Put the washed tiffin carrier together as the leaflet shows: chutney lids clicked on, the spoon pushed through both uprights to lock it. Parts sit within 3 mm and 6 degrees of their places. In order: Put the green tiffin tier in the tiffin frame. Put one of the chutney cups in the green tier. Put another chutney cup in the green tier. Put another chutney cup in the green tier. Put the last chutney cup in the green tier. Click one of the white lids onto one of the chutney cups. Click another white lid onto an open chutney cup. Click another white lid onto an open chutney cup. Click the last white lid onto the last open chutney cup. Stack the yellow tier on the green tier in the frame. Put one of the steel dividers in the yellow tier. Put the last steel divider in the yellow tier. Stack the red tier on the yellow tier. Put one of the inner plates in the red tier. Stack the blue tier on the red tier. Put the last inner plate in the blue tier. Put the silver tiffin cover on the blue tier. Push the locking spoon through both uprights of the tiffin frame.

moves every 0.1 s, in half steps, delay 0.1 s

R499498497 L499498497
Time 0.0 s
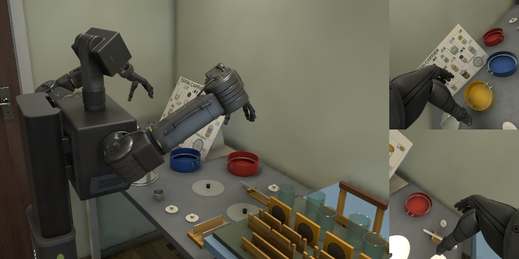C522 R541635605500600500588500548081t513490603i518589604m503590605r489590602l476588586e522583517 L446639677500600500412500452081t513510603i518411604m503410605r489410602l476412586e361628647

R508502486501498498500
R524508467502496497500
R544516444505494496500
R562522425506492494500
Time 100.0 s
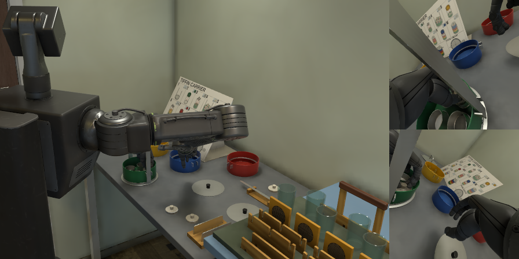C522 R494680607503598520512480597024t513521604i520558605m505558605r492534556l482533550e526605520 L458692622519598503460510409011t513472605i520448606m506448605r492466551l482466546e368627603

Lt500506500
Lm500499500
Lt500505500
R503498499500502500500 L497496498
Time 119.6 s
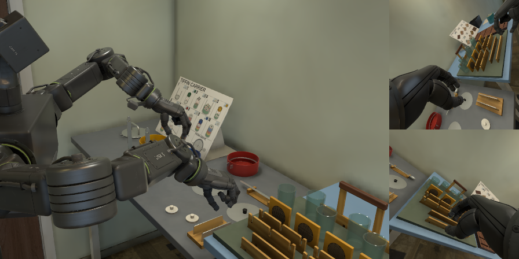C522 R518635462520598506593479531019t513524605i520555606m506555606r492533556l482533550e460580386 L491620530520598498403521510019t513477604i520445606m506445605r492466555l482467550e425586604

B494500462
B496500470
B497500478
B498500487
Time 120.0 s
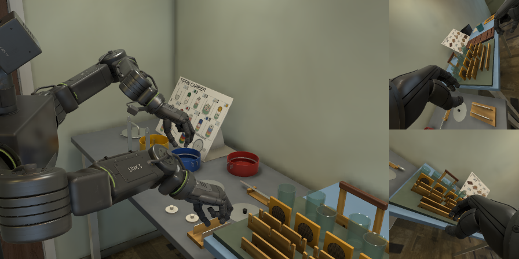C522 R513635448520598504596479521019t513524605i520555606m506555606r492533556l482533550e446580377 L493620518520598496404521521019t513477604i520445606m506445605r492466555l482467550e436586598

hold
hold
L498502503
L502520517500496500500t500502500i500497500m500497500
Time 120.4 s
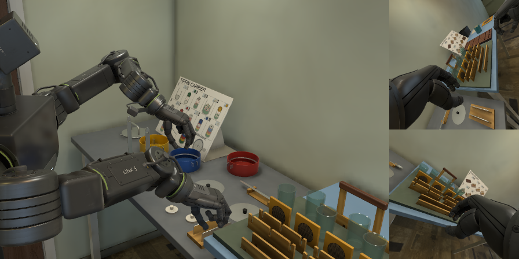C522 R512635446520598504596479519019t513524605i520555606m506555606r492533556l482533550e443580376 L493620517520598495405520522019t513477604i520445606m506445605r492466555l482467550e438586596

L508542535501490503500
L513568554501486503500
L516584567500482504500
L517594575500480504500
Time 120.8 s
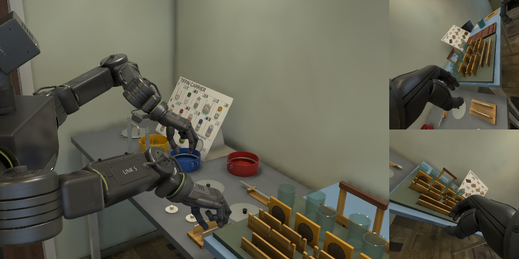C522 R512635446520598504596479519019t513524605i520555606m506555606r492533556l482533550e443580376 L495629523519598497403519516023t513478604i520442606m506442605r492466555l482467550e436590599

L515596578500478504500
L509598577501478503500
L501600574501478503500e464536523
L490600573501478503500e463532520
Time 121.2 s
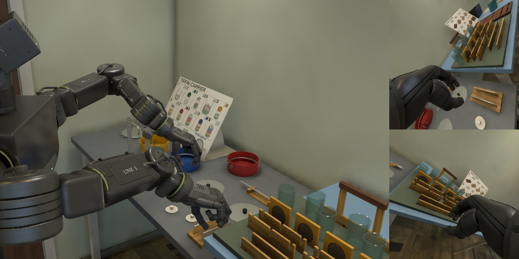C522 R512635446520598504596479519019t513524605i520555606m506555606r492533556l482533550e443580376 L498646537516599498401517504024t513479604i520442606m506442605r492466555l482467550e430599603

L481600572501478505500e463530520
L469598570501478505500e459530515
L461598568501480505500
L454598563500480504500
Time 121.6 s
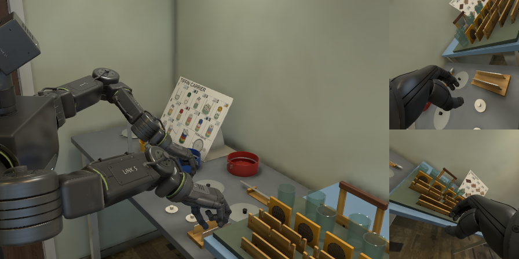C522 R512635446520598504596479519019t513524605i520555606m506555606r492533556l482533550e442580376 L495664550514599501401514491024t513479604i520442606m506442605r492466555l482467550e423604607

L451598561500480504500
L452596555500480504500
L459594548501482503500
L470584531
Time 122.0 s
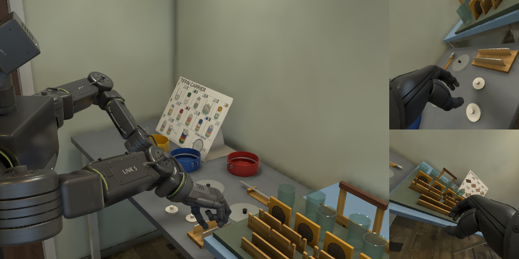C522 R512635446520598504596479519019t513524605i520555606m506555606r492533556l482533550e443580376 L487681560511599502403511479024t513479604i520442606m506442605r492466555l482467550e416609609

L483570518
L493544505
hold
hold
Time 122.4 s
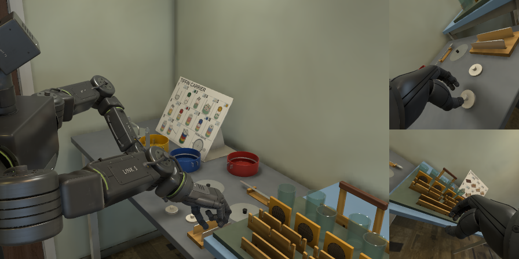C522 R512635446520598504596479519019t513524605i520555606m506555606r492533556l482533550e443580376 L484693564511599502404511476024t513479604i520442606m506442605r492466555l482467550e416613609

hold
hold
hold
L499498497
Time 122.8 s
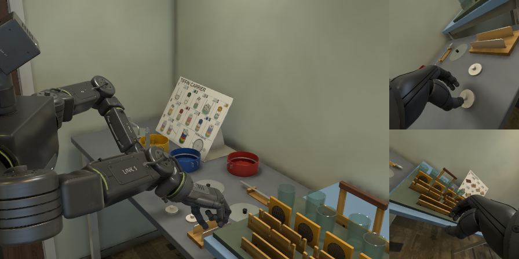C522 R512635446520598504596479519019t513524605i520555606m506555606r492533556l482533550e443580376 L484693564511599502404511476024t513479604i520442606m506442605r492466555l482467550e417613609

hold
hold
L499498497
hold
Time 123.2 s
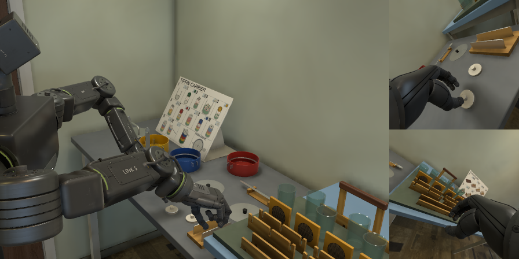C522 R512635446520598504596479519019t513524605i520555606m506555606r492533556l482533550e443580376 L484693563511599502404511476024t513479604i520442606m506442605r492466555l482467550e417613608

hold
L498498499
L497508501
L497524501501498503500
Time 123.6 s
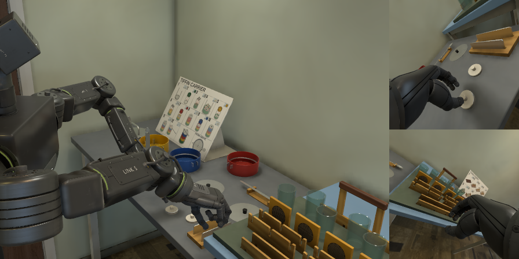C522 R512635446520598504596479519019t513524605i520555606m506555606r492533556l482533550e443580376 L484693563511599502404511476024t513479604i520442606m506442605r492466555l482467550e417613608

L496536502e524508491
L497538501e524510491
L497528501e518506492
L498516499
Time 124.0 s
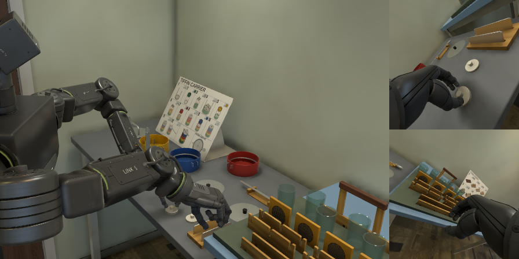C522 R512635446520598504596479519019t513524605i520555606m506555606r492533556l482533550e443580376 L484699564509600503404510475024t513479604i520442606m506442605r492466555l482467550e420614607

L498504499
hold
hold
hold
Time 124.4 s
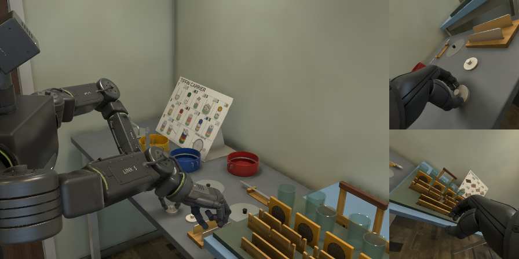C522 R512635446520598504596479519019t513524605i520555606m506555606r492533556l482533550e443580376 L484700564509600503404510475024t513478604i520442606m506442605r492466555l482467550e421615607

Lt500495501i500507500m500506500
hold
Lt500495500i500507499m500506500
Lt500493499i500508499m500506499
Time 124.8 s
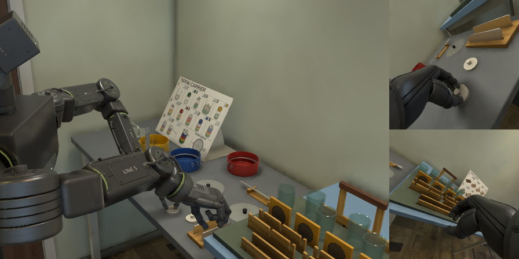C522 R512635446520598504596479519019t513524605i520555606m506555606r492533556l482533550e443580376 L484700564509600503404510475015t513475605i520448606m506447606r492466555l482467550e421614607

Lt500493499m500501499
Li499500500
Lt500498499i499501499m499502499
Lt501496499i499503499m499504499r500500499l500500499
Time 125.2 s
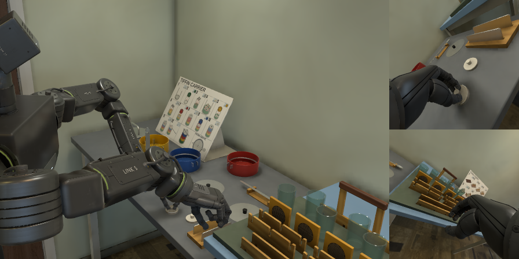C522 R512635446520598504596479519019t513524605i520555606m506555606r492533556l482533550e443580376 L484700564509600503404510475009t512471605i520451606m506448605r492466555l482467550e421615607

L493486505t501497499r500500498l500500498
L479464513500502500500
L455450530501504498500t500496499r500500498l500500498
L425454549501506498500
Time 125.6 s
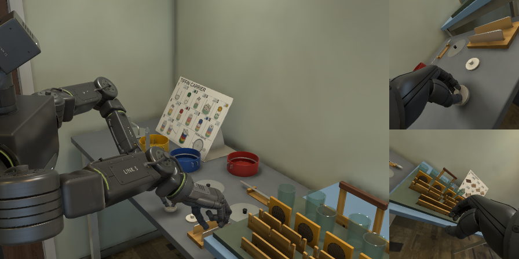C522 R513635446520598504596479519019t513524605i520555606m506555606r492533556l482533550e443580376 L482697565509600503404510475008t513472605i520452605m505450605r492466553l482467548e419614608

L403464564500506500500
L392472571500508500500r500500498
L390476570500508500500e332464495
L392476571500508500500
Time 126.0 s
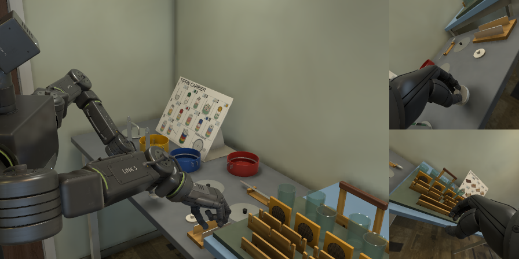C522 R512635446520598504596479519019t513524605i520555606m506555606r492533556l482533550e443580376 L466690576510599503403510480008t513472605i520452605m505450605r492466551l482467547e395608612

L392476571500508500500
L392474571500508500500
L392476574500508500500
L398476577499508502500
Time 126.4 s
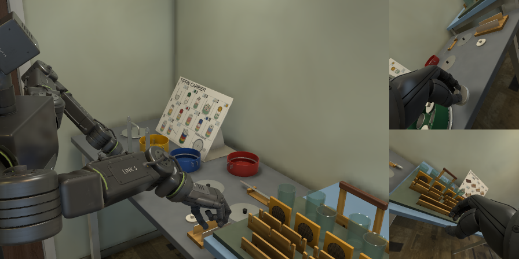C522 R512635446520598504596479519019t513524605i520555606m506555606r492533556l482533550e443580376 L447686589510599502402511485008t513472605i520452605m505450605r492466551l482467547e368600607

L425478581499508502500m500501500l501499499
L468482583
L514488580
L545494570
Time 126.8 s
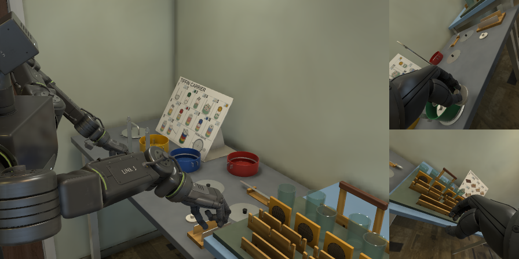C522 R512635446520598504596479519019t513524605i520555606m506555606r492533556l482533550e443580376 L436682603510600501401510489008t512472605i520452605m505450605r492466551l482466546e356589600

L556498555
L554500543
L540498528
L520498514
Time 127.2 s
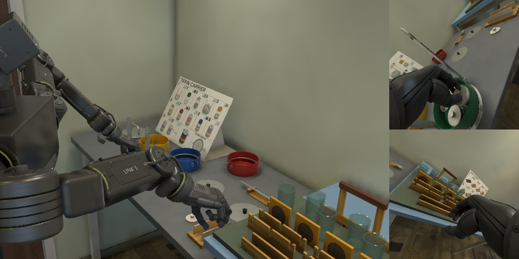C522 R512635446520598504596479519019t513524605i520555606m506555606r492533556l482533550e443580376 L445682613509600501401509489008t512472605i520452605m505450605r492466551l482466546e366587604

hold
hold
hold
hold
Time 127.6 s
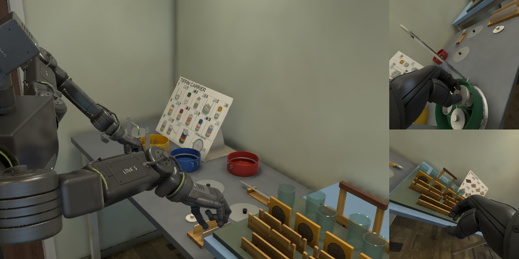C522 R512635446520598504596479519019t513524605i520555606m506555606r492533556l482533550e443580376 L447682614510600501401510489008t512472605i520452605m505450605r492466551l482466546e369587605

L504508500501500505500
L509520501502500513500t499496498
L512526500502500517500
L510524499502500517500
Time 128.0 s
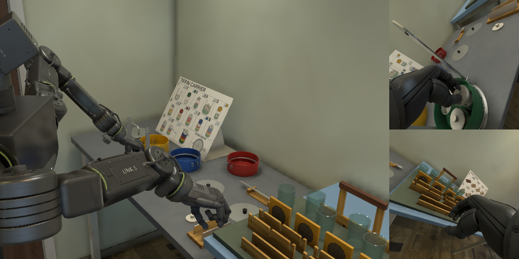C522 R512635446520598504596479519019t513524605i520555606m506555606r492533556l482533550e443580376 L448684614505600502401505489008t512471604i520452605m505450605r492466551l482466546e372587606

L506520497502500513500
L502518497500500507500
L499516497
L498514499
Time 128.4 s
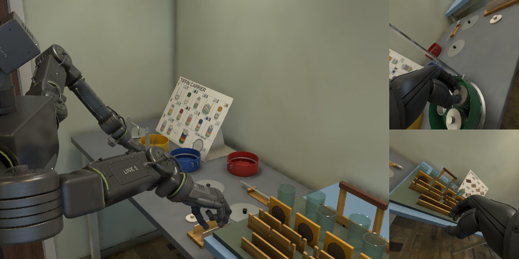C522 R512635446520598504596479519019t513524605i520555606m506555606r492533556l482533550e443580376 L449688614498600502401498489008t511471604i520453605m505450605r492466551l482466546e380586608

L497512498
L494508499
L492504498
L489500498t501496499m500502499
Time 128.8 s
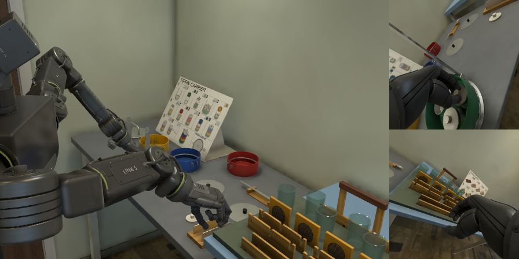C522 R512635446520598504596479519019t513524605i520555606m506555606r492533556l482533550e443580376 L449691614498600502401498489008t511471604i520453605m505450605r492466551l482466546e381588609

L491500499501500494500
L494502499503500488500
L496502500504500481500
L497504498502500480500
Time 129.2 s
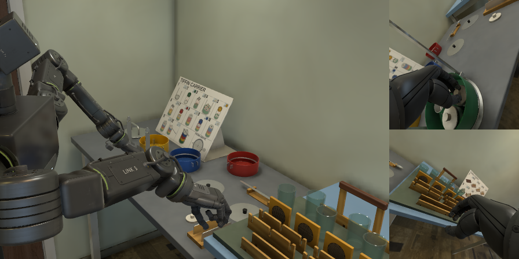C522 R512635446520598504596479519019t513524605i520555606m506555606r492533556l482533550e443580376 L448691615502600503401503489008t512471604i520453605m505450605r492466551l482466546e377590609

L498502496
hold
hold
hold
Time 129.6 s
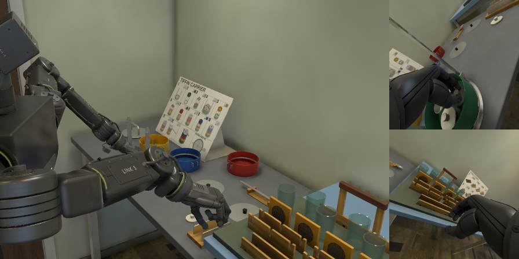C522 R512635446520598504596479519019t513524605i520555606m506555606r492533556l482533550e443580376 L448692614509599504401510489008t512472604i520453605m505450605r492466551l482466546e370597607

hold
hold
L498506499
L498514499
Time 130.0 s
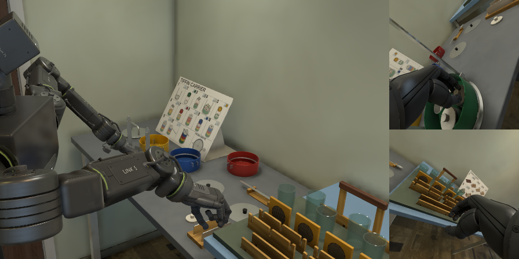C522 R512635446520598504596479519019t513524605i520555606m506555606r492533556l482533550e443580376 L448692614509600504401510489008t512471604i520453605m505450605r492466551l482466546e370597607

L498520499
L498526499
hold
hold
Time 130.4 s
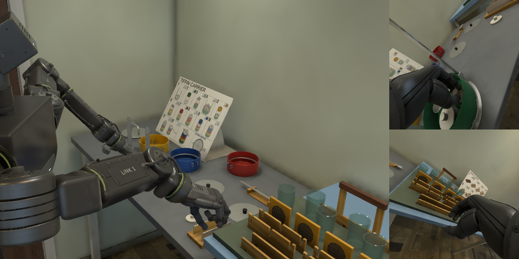C522 R512635445521598504596479519019t513524605i520555606m506555606r492533556l482533550e443580376 L447693614510599504401510488007t511470603i520453605m505448606r492466551l482466546e370598608

L502516501
L502508501
L502500501
L502494501
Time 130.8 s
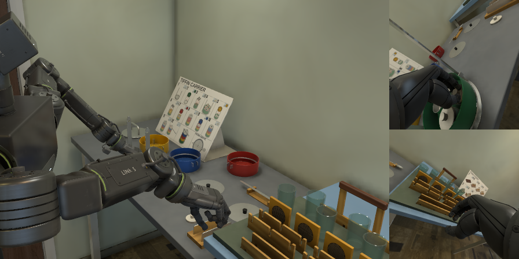C522 R512635445520598504596479519019t513524605i520555606m506555606r492533556l482533550e443581376 L447692614509600504401509489007t511470603i520453605m505448606r492466551l482466546e370598608

hold
hold
L498496499
hold
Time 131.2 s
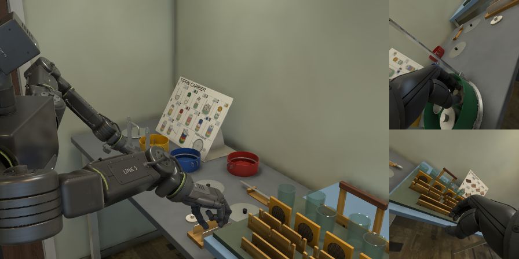C522 R512635446520598504596479519019t513524605i520555606m506555606r492533556l482533550e443581376 L448692614509600504401509489007t511471604i520453605m505449605r492466551l482466546e370597607

hold
Lt501497500i499501500m500501500
Lt500499500i500501500
Lt500501500i500499500m500499500
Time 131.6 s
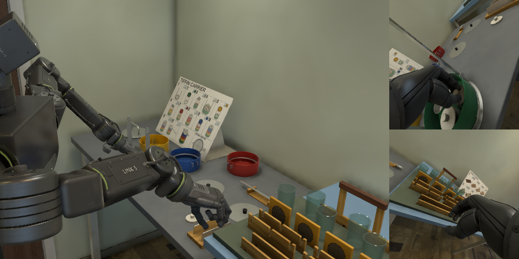C522 R512635446520598504596479519019t513524605i520555606m506555606r492533556l482533550e443580376 L448692614509600504401510489008t512471604i520453606m505449606r492466551l482466546e370597607

Lt500502500
Lt500502500i500498500m500498500
Lt500503500i500497500m500497500
Li500497500
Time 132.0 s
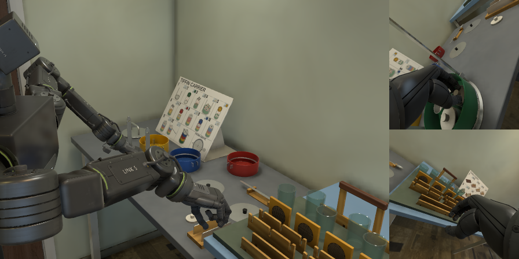C522 R512635446520598504596479519019t513524605i520555606m506555606r492533556l482533550e443580376 L448692614509600504401510489011t511473604i520451606m505448606r492466551l482466546e370597607

Lt501501500i500495500r500500502l500500501
Lt501501500r500501502l500501503
Lr500501503
L498494499
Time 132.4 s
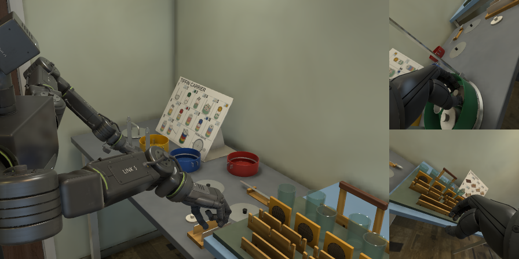C522 R512635446520598504596479519019t513524605i520555606m506555606r492533556l482533550e443580376 L448692614509600504401510489017t512475604i520446606m505445606r492466552l482467548e370597607

L497474498r500500502l500500502
L492452493
L471444479l500500501
L447450460r500500501
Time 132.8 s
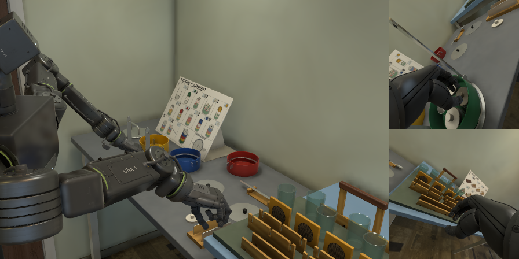C522 R512635446520598504596479519019t513524605i520555606m506555606r492533556l482533550e443580376 L447687614509600504401510489017t512475604i520446606m505445606r492467555l482467550e369593607

L425468445
L418484439
L428496445
L446500457
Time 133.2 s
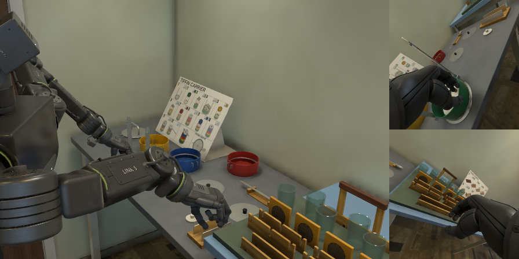C522 R512635446520598504596479519019t513524605i520555606m506555606r492533556l482533550e443580376 L435682605509599504401510489017t512475604i520446606m505445606r492467555l482467550e358587600

L468500475
hold
hold
hold
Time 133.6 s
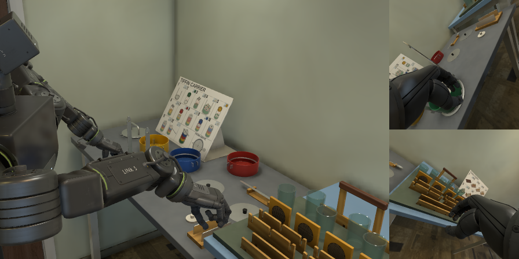C522 R512635446520598504596479519019t513524605i520555606m506555606r492533556l482533550e443580376 L430682601509599504401510489017t512475604i520446606m505445606r492467555l482467550e351587596

L498500499
hold
hold
L520484489501502498500
